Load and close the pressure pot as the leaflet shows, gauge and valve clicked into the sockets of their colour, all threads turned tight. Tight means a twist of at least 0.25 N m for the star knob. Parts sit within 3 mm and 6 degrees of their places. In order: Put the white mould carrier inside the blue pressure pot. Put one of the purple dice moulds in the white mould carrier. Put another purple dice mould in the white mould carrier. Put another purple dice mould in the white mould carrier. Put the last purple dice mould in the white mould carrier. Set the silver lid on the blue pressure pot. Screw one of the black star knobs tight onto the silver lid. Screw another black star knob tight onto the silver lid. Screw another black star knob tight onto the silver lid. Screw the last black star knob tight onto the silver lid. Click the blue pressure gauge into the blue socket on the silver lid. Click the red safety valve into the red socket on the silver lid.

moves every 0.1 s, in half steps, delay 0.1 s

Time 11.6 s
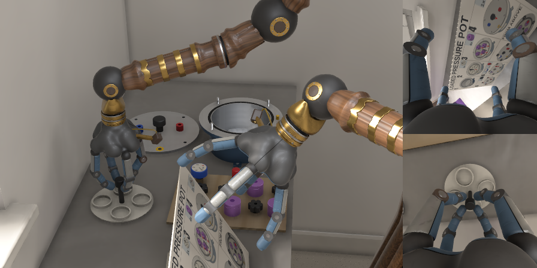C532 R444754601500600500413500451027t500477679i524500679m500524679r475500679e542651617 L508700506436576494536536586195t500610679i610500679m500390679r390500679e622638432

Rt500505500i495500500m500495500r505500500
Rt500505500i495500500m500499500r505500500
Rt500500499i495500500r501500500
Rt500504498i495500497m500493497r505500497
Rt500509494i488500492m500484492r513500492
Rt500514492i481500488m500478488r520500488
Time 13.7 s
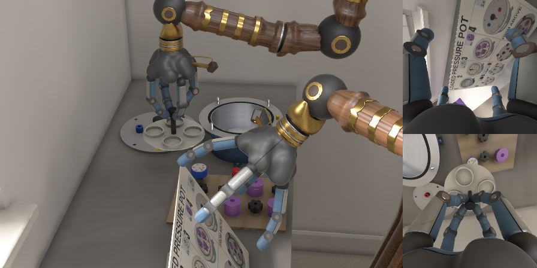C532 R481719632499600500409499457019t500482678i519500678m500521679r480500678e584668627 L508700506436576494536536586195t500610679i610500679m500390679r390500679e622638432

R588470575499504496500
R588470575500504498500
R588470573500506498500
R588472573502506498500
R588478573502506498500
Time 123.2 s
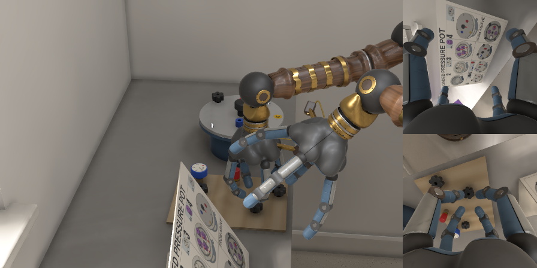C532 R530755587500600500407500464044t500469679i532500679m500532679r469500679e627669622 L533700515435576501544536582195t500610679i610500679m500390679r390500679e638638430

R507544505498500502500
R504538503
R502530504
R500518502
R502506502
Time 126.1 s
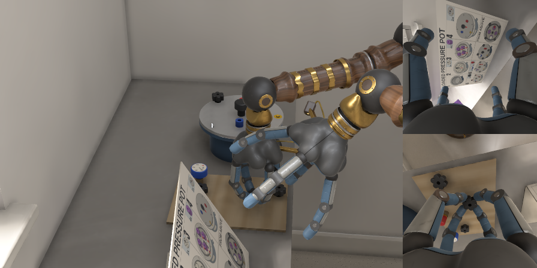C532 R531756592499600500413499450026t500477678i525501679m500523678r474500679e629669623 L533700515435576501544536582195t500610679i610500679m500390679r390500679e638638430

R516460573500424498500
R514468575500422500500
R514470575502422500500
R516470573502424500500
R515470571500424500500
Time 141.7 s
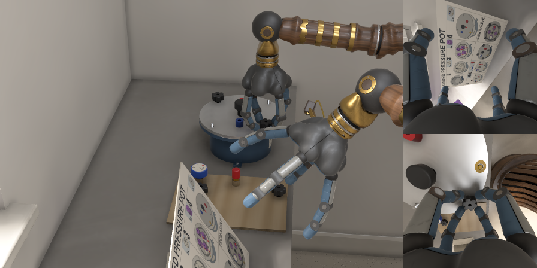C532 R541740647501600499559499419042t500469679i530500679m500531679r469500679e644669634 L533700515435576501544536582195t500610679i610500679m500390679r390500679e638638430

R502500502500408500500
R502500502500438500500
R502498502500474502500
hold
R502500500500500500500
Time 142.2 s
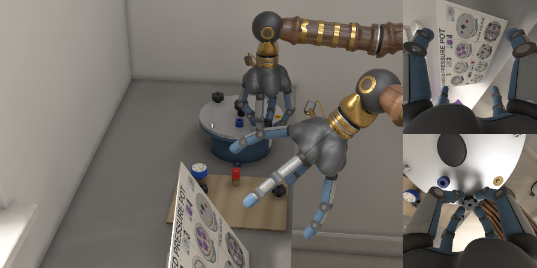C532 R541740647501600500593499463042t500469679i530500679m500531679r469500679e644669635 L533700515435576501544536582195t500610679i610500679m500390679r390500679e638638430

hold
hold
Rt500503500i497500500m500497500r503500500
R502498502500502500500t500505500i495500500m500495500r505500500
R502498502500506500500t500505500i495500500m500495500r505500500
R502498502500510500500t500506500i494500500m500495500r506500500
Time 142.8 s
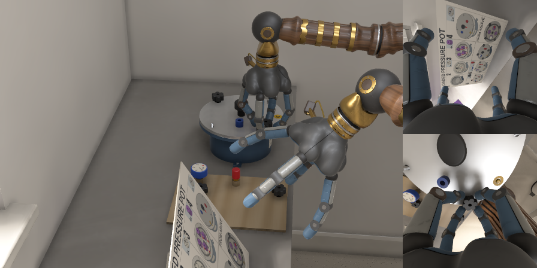C532 R541740647501600500593499463037t500472679i528500679m500529679r471500679e644669635 L533700515435576501544536582195t500610679i610500679m500390679r390500679e638638430

R502500500500522500500t500500499i494500500m500499500r506500500
R502500500500538500500i494500500r506500500
R502500502498564500500t500506498i495500498m499494498r504500498
R502500502498586502500t500512496i488501493m499486494r511499494
R502500500500594500500t500516493i481501488m499479489r519499488
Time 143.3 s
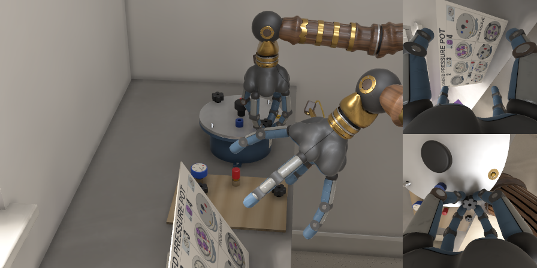C532 R541740647501600500576499435035t500473679i524499680m501527680r475501680e644669635 L533700515435576501544536582195t500610679i610500679m500390679r390500679e638638430

R502500500500596500500t500517491i479501487m499477487r522498487
R502500500500594500500t500516492i480501488m500477488
R502498500500594500500
R500498500500594500500
R500498500498594500500
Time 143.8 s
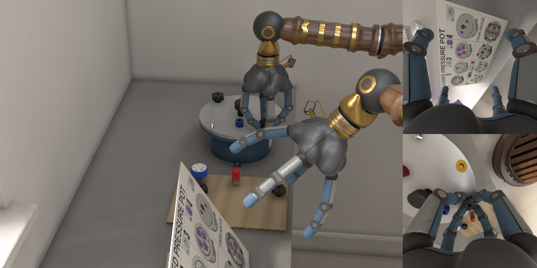C532 R541740647500600499497499400031t500475679i522499679m500526679r477501679e644669633 L533700515435576501544536582195t500610679i610500679m500390679r390500679e638638430

R502498500498594500500
R502498500500594500500
R500498500500592500500
R502498500500592500500i480502489m499478488r520497488
R502498502498594500500
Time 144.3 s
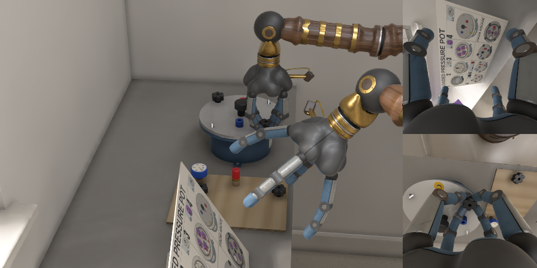C532 R541740647499600499420499440031t500475679i523499679m501526679r477501679e645669632 L533700515435576501544536582195t500610679i610500679m500390679r390500679e638638430

R502498502498594502500
R502498502500594502500
R502498502500594500500
R500498502500594500500
R502498502500594500500
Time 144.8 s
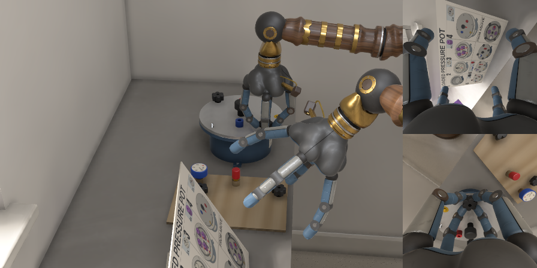C532 R541740647499600500403499525031t500475679i523500679m500526679r477501679e645669631 L533700515435576501544536582195t500610679i610500679m500390679r390500679e638638430

R502498502500594500500
R502498502500594500500
R502498502500594502500
R502498502500592502500
R502498502500592500500
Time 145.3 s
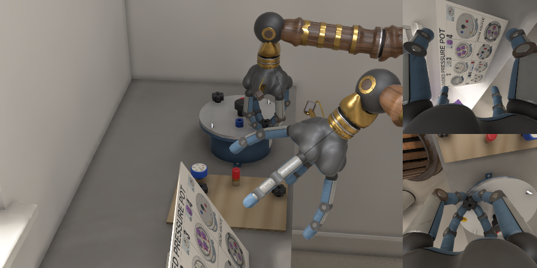C532 R541740647499600501460499591031t500475679i522500679m500526679r476501679e645670629 L533700515435576501544536582195t500610679i610500679m500390679r390500679e638638430

R502498502500594500500i480503489r521496488
R502498502500594500500
R502498502500594500500
R502498500500594500500
R502498500500594500500
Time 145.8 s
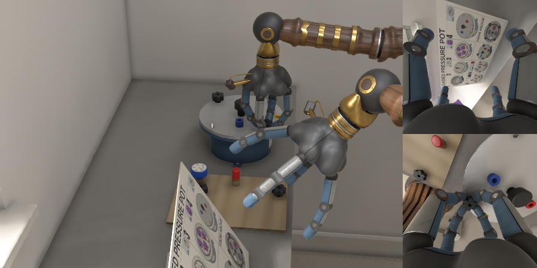C532 R541740647500600501554499584031t500475679i522500679m500526679r476501679e643670628 L533700515435576501544536582195t500610679i610500679m500390679r390500679e638638430

R502498500500592500500
R502498500500592500500
R502498500500590500500
R502498500500562500500
R502498500500528500500
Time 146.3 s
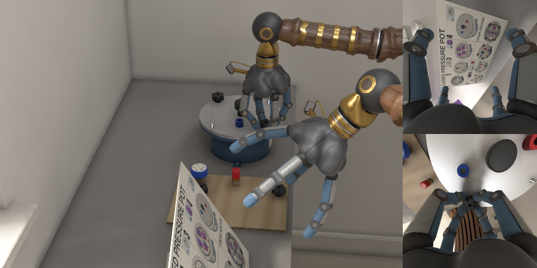C532 R541740647501600501598499521031t500475679i522500679m500526679r477501679e643670627 L533700515435576501544536582195t500610679i610500679m500390679r390500679e638638430

R502498500500510500500
hold
hold
R502498500500498500500t500512494i484502491m500482491r517497491
R502498500500496500500t500505498i494501497m500493497r507499497
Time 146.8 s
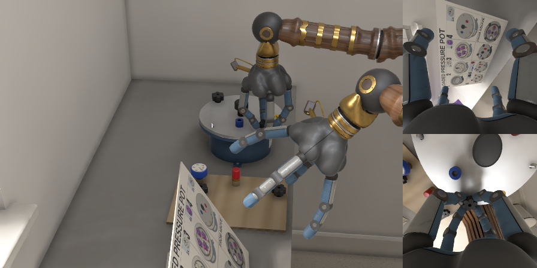C532 R541740647501600501600499508031t500475679i522500679m500526679r477501679e643670627 L533700515435576501544536582195t500610679i610500679m500390679r390500679e638638430

R502498500500496500500t500499500i501500500m500501500r499500500
R502498500500492500500t500499500i501500500m500501500r499500500
R502498500500478500500t500498500i501500500m500501500r499500500
R502500500500460500500t500498499i502500499m500502499r498500499
R502500502500436500500t500496499i505499499m500504499r495500499
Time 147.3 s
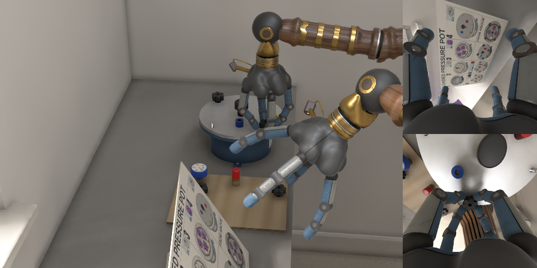C532 R541740647501600501599499517036t500472680i525501679m500528680r474500679e643670627 L533700515435576501544536582195t500610679i610500679m500390679r390500679e638638430

R502500502500416500500i506498499r494500499
R502498502500408500500t500498500i505498500m500501500r495500500
R502498500500406500500i502500500r498500500
R502500502500406500500t500501500e504500512
R502500502500408500500
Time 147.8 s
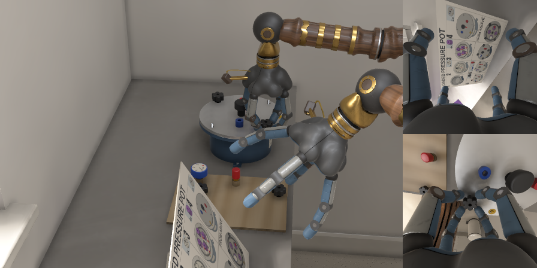C532 R541740647500600501552499586043t500469679i531500679m500531679r468500678e644670629 L533700515435576501544536582195t500610679i610500679m500390679r390500679e638638430

R502498500500408500500i499500500
R502498502500406500500
R500500502500406500500
R500500502500408500500
R502500502500408500500
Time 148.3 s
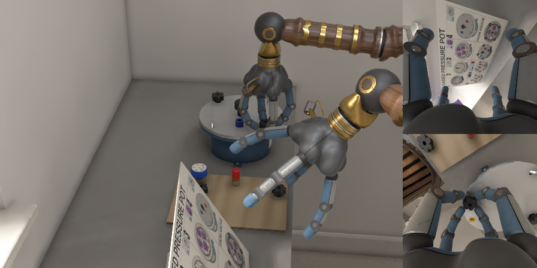C532 R541740647499600501466498594041t500470679i531500679m500531679r468500678e645670630 L533700515435576501544536582195t500610679i610500679m500390679r390500679e638638430

R502498500500406500500
R502498502500406500500
R502500502500406500500
R502500500500406500500
R502498502500408500500
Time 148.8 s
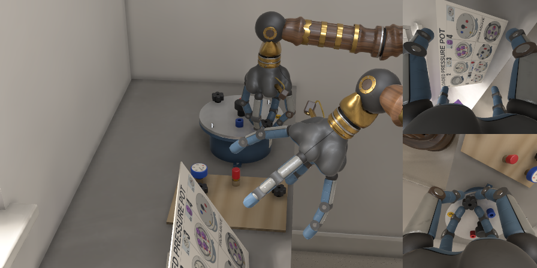C532 R541740647498600500408498540041t500470679i531500678m500531679r468500678e645669631 L533700515435576501544536582195t500610679i610500679m500390679r390500679e638638430

R502498500500408500500
R502500502500406500500
R502500500500406500500
R502500502500408500500
R500498502502408500500
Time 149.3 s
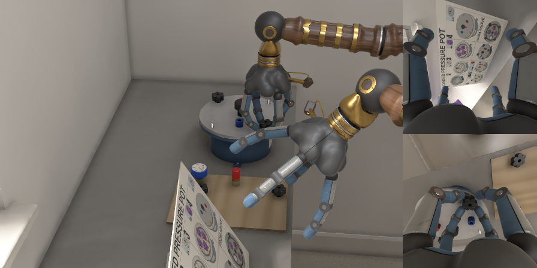C532 R541740647499600499416498446041t500470679i531500678m500531679r468500678e645669632 L533700515435576501544536582195t500610679i610500679m500390679r390500679e638638430

R500498502502406500500
R502498500500406500500
R502500500500406500500
R500500502500408500500
R500498500500408500500
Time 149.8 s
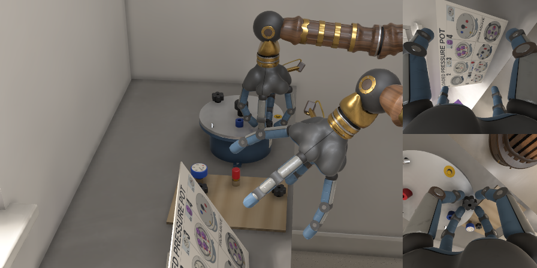C532 R541740647501600499490499401041t500470679i531500678m500531679r468500678e644669633 L533700515435576501544536582195t500610679i610500679m500390679r390500679e638638430

R502498500500406500500
R502498500500406502500
R502500502500406502500
R502500502500406500500
R502500500500408500500
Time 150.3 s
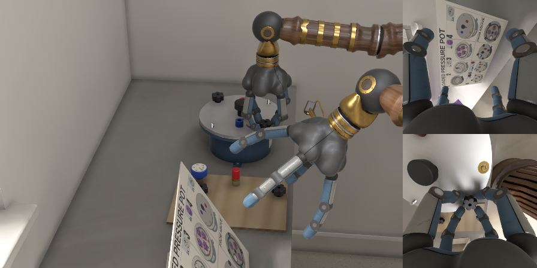C532 R541740647501600499565499424041t500470679i531500678m500531679r468500678e644669634 L533700515435576501544536582195t500610679i610500679m500390679r390500679e638638430

R502498500500436500500
R502498502500470500500
hold
hold
hold
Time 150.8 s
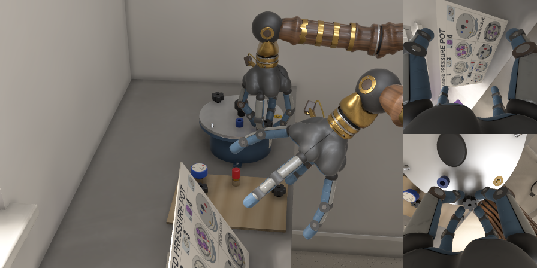C532 R541740647501600500593499463041t500470679i531500678m500531679r468500678e644669635 L533700515435576501544536582195t500610679i610500679m500390679r390500679e638638430

Rt500504500i496500500m500495500r504500500
R502500500500502500500
R502500500500504500500t500505500i496500500m500495500
R500498500500510500500t500504500i495500500m500495500r504500500
R500498500500522500500t500504500i501500500m500495500r504500500
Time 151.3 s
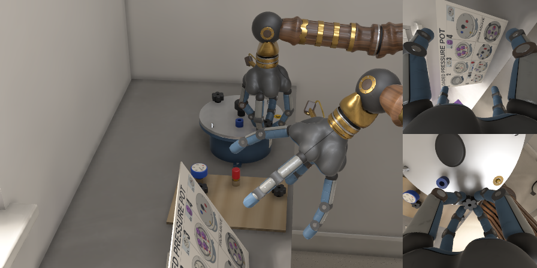C532 R541740647501600500592499461032t500474679i527500679m500526679r472500678e644669635 L533700515435576501544536582195t500610679i610500679m500390679r390500679e638638430

R502500500500538500500t500499500i501500500m500498500r499500500
R502500502500564502500t500505498i491501496m500492496r507499497
R502500502500588502500t500510495i483501492m500486492r513499493
R502500502500596500500t500515492i477501488m499480488r520499489
R502498502500594500500i479500489
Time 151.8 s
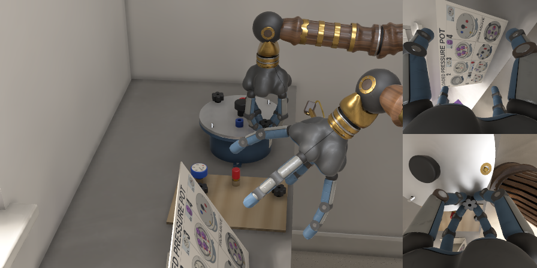C532 R541740647501600500556499417027t500476679i526500678m500523679r474500678e644669634 L533700515435576501544536582195t500610679i610500679m500390679r390500679e638638430

R500498502500594500500t500513493r519500490
R500498502498594500500
R502498502498594500500i480499490
R502498500500594500500
R502498502500594500500
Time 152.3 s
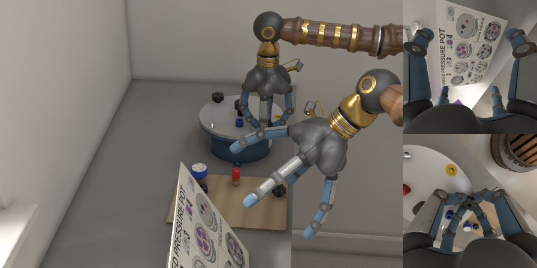C532 R541740647500600499470499405026t500477678i525500678m500523678r474500678e644669633 L533700515435576501544536582195t500610679i610500679m500390679r390500679e638638430

R502498502500594500500
R502498502500594500500
R502498502500592500500
R502498502500592500500
R502498502500594500500
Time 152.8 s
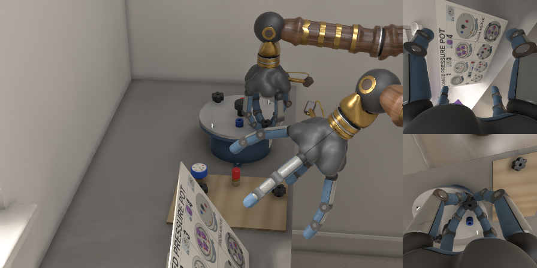C532 R541740647499600499407499463026t500477678i526500678m500523678r474500678e645669632 L533700515435576501544536582195t500610679i610500679m500390679r390500679e638638430

R502498502500594502500
R502498502500594502500
R502498502500594500500
R502498502500594500500
R502498502500594500500
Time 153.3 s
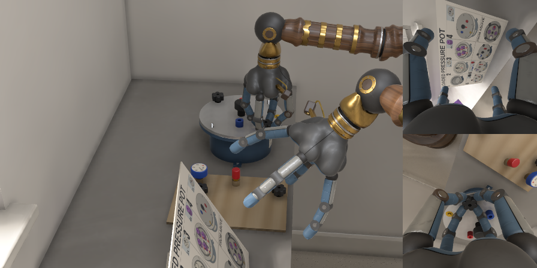C532 R541741647499600501413499550026t500477678i526500678m500523678r474500678e645670630 L533700515435576501544536582195t500610679i610500679m500390679r390500679e638638430

R502498500500594500500
R502498500500592502500
R502498502500592502500
R502498502500594500500i480498490
R502498502500594500500
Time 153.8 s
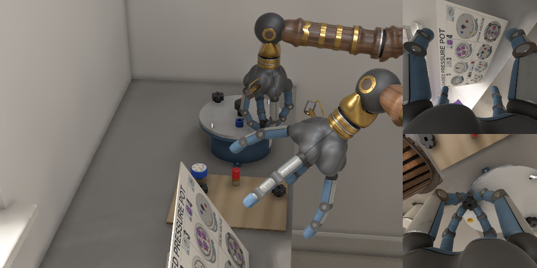C532 R541741647499600501485499599026t500477678i526500678m500523678r474500678e645670629 L533700515435576501544536582195t500610679i610500679m500390679r390500679e638638430

R502498500500594500500
R502498500500594500500
R502498500500594500500
R502498500500594502500
R502498500500592502500
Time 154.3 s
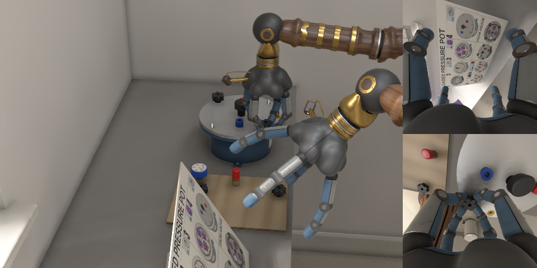C532 R541741647501600501568499573026t500477678i526500678m500523678r474500678e643670628 L533700515435576501544536582195t500610679i610500679m500390679r390500679e638638430

R502498502500592500500
R502498502500590500500
R502498500500562500500
R502498500500528500500
R502498500500510500500t500511494i482498491m500484491r516500492
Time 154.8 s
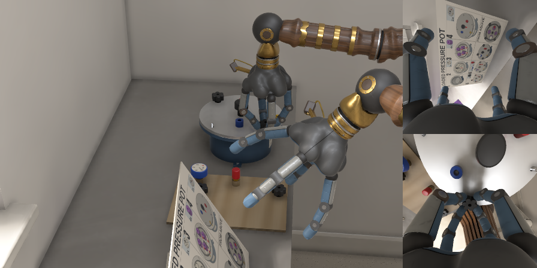C532 R541741647501600501600499509026t500477678i526500678m500523678r474500678e643670627 L533700515435576501544536582195t500610679i610500679m500390679r390500679e638638430

Rt500508496i486498493m500487494r512500494
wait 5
R502496500
hold
hold
R502498500498498500500t500505497i492499496m500493496r507500497
Rt500501500i499500500m500499500r501500500
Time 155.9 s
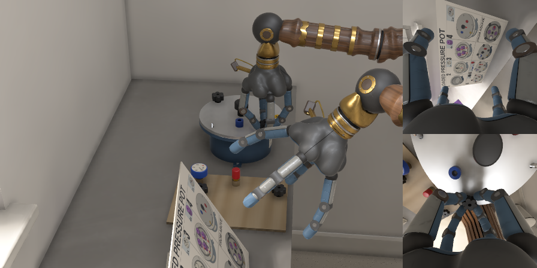C532 R541741647501600501600499508027t500476678i526500679m500523679r474500678e643670627 L533700515435576501544536582195t500610679i610500679m500390679r390500679e638638430

R502498500500496500500t500499500i501500500m500501500r499500500
R502498500500492500500t500499500i501500500m500501500r498500500
R502498500500478500500t500498499i502500499m500502499r498500499
R502498500500460500500t500497500i502500500m500503500r497500500
R502500500500436500500t500497500i503499500m500504500r498500500
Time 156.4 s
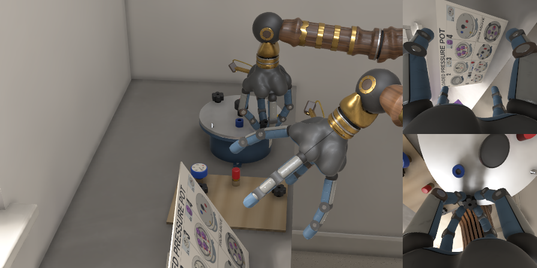C532 R541740647501600501598499521033t500473678i529500679m500526679r471500678e643670627 L533700515435576501544536582195t500610679i610500679m500390679r390500679e638638430

R502500502500416500500r500501500
R502498502500408500500i501500500m500501500r501500500e501500510
R502498502500406500500t500499500m500501500
R502500502500406500500m500502500r500500501
R500500502500408500500t500499500
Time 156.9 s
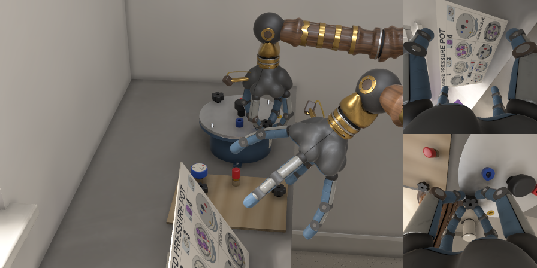C532 R541740647500600501552499586039t500470679i531500679m500529679r471500678e644670629 L533700515435576501544536582195t500610679i610500679m500390679r390500679e638638430

R500498500500408500500r499500500
R502498500500406500500t500499500r499500500
R502500502500406500500
R502500502500408500500
R502500502500408500500
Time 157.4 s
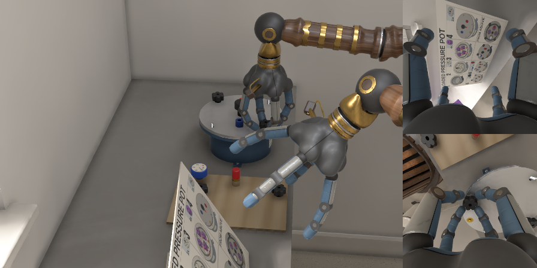C532 R541740647499600501466498594042t500469679i531500679m500531679r470500679e645670630 L533700515435576501544536582195t500610679i610500679m500390679r390500679e638638430

R502498502500406500500
R502498502500406500500
R502500500500406500500
R502500502500408500500
R502500500500408500500
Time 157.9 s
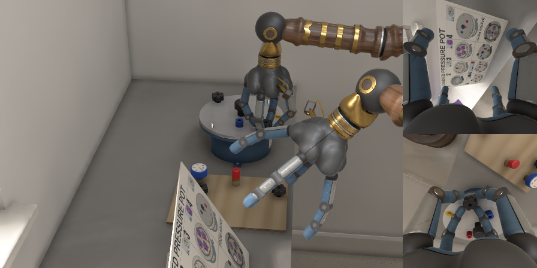C532 R541740647498600500405498532042t500469679i531500679m500531679r470500679e645669631 L533700515435576501544536582195t500610679i610500679m500390679r390500679e638638430

R502500502500406500500
R502500502500406500500
R500498502500406500500
R500498500500406500500
R502498500500408500500
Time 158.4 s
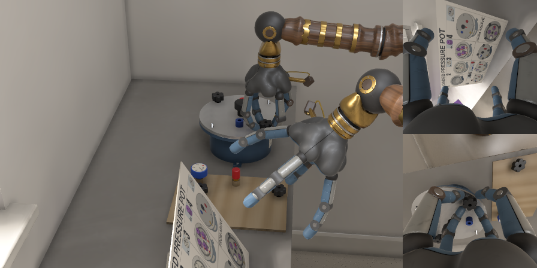C532 R541740647499600499421498438042t500469679i531500679m500531679r470500679e645669632 L533700515435576501544536582195t500610679i610500679m500390679r390500679e638638430

R502498502502408500500
R500500500502406500500
R500500500500408500500
R502498500500418500500
R502498502500432500500
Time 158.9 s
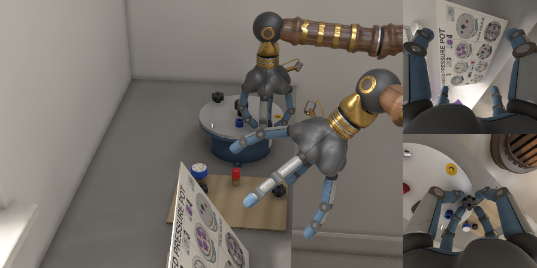C532 R541740647501600499495499400042t500469679i531500679m500531679r470500679e644669633 L533700515435576501544536582195t500610679i610500679m500390679r390500679e638638430

R502498502500460500500
hold
hold
hold
Rt500505500i495500500m500495500r504500500
R502500500500502502500
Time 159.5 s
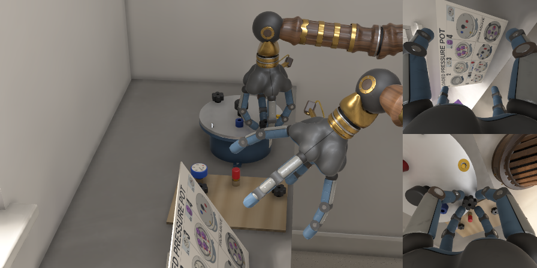C532 R541740647501600499513499401042t500469679i531500679m500531679r470500679e644669633 L533700515435576501544536582195t500610679i610500679m500390679r390500679e638638430

R502500500500506502500t500505500i495500500m500495500r505500500
R502500500500510500500t500499500i494500500m500495500r505500500
R502500500500522500500i495500500m500499500r505500500
R502500502498538500500i494500500m500500499r501500500
R502500502498562500500t500508497i492501496m500490496r508500496
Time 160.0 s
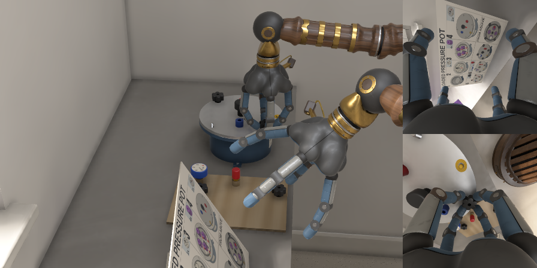C532 R541740647500600499503499400036t500471679i524499680m500526680r475500679e644669633 L533700515435576501544536582195t500610679i610500679m500390679r390500679e638638430

R500500502500584500500t500518492i477501486m500475487r523499487
R500500502500592500500t500526485i465501475m500463476r536499476
R500500502500594500500t500527484i463501473m499460473r538499474
R502498502500594500500i464502474
R502498502500594500500
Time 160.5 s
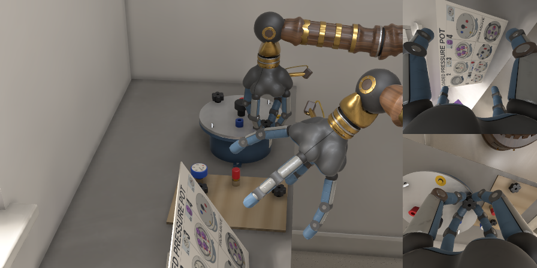C532 R541741647499600499434499425030t500475678i522498678m501525679r477502678e645669632 L533700515435576501544536582195t500610679i610500679m500390679r390500679e638638430

R502498502500594500500r537498474
R502498502500594500500
R502498502498594500500
R502498502498594500500
R504498501500594500500
